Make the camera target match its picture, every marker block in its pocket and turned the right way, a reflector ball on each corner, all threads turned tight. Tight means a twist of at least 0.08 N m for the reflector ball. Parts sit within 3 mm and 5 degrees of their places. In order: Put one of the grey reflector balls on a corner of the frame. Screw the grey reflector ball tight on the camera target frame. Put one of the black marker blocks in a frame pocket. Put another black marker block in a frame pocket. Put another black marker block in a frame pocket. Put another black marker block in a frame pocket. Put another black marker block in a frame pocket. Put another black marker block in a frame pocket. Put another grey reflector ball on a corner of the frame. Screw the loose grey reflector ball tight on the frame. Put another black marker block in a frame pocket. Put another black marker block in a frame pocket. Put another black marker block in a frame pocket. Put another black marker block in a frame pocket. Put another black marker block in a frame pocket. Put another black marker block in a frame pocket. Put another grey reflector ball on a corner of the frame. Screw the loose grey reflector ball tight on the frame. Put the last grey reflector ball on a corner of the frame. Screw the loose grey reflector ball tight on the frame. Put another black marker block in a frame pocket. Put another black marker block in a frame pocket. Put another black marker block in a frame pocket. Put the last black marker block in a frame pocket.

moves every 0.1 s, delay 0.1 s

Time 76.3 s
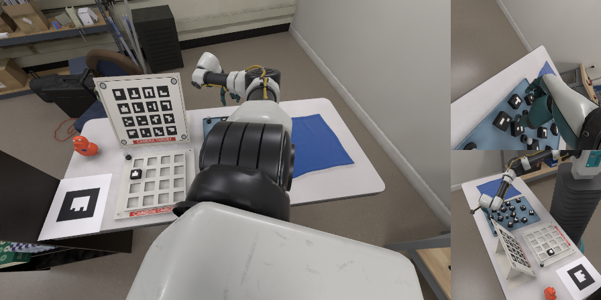C557 R508653417504598479594504534036t515512624i515582625m506543574r490540566l478539559e524580350 E425557

R520530487500509498500
R508522493500504499500
R502516496
R499507498
hold
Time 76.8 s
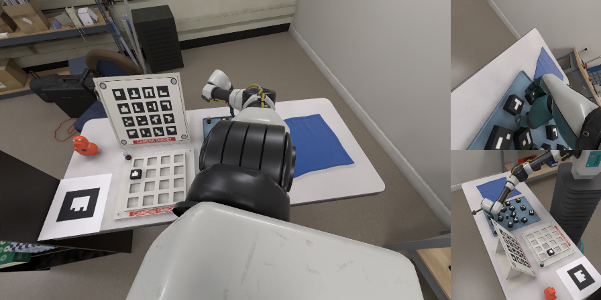C557 R518668412503598479598501519036t515512624i515582625m506543574r490540566l478539559e520592345 E425557

hold
hold
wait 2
R499496496
hold
R500496497
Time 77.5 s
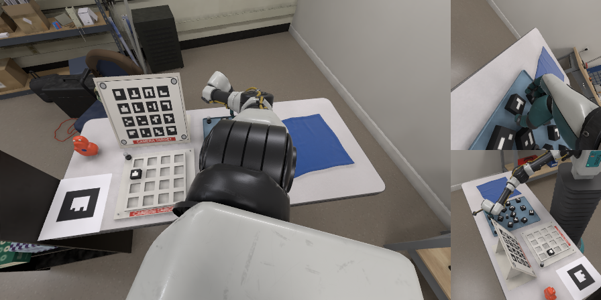C557 R517669412504598479598500519036t515512624i515582625m506543574r490540566l478539559e520592345 E425557

hold
hold
hold
R499498499
R498500501
R498505500
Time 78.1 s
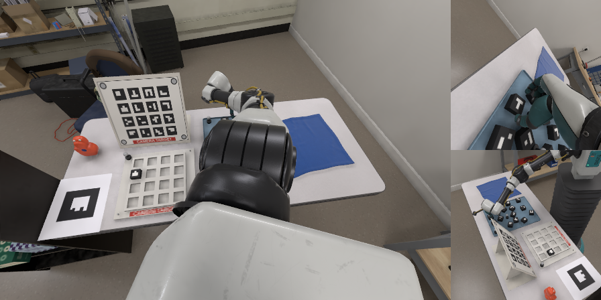C557 R517669412504598479598500519036t515512624i515582625m506543574r490540566l478539559e519593345 E425557

R498508499
R499509497
R499507497
R500504497
hold
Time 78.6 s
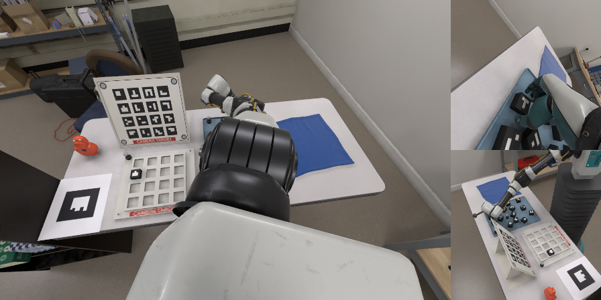C557 R517673412504598479598501519036t515512624i515582625m506543574r490540566l478539559e513597343 E425557

hold
hold
R500498497t500505500i500495500
hold
Ri500495500
Rt500504500i500495500
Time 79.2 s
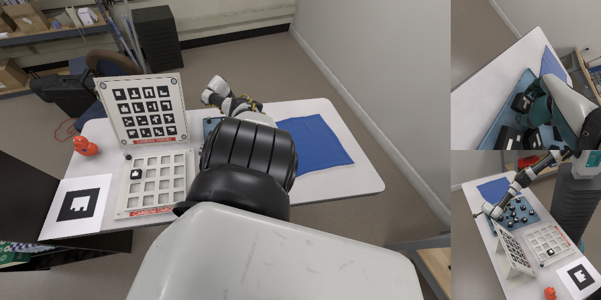C557 R517674413504598479598500519030t515516624i515578625m506543574r490540566l478539559e512597343 E425557

Rt500504500i500495500
Ri500495500
Rt500504500i500495500
Rt500504500i500495500
Rt500501500i500499500
R500495497t500507499i500492498m500500499r500500499
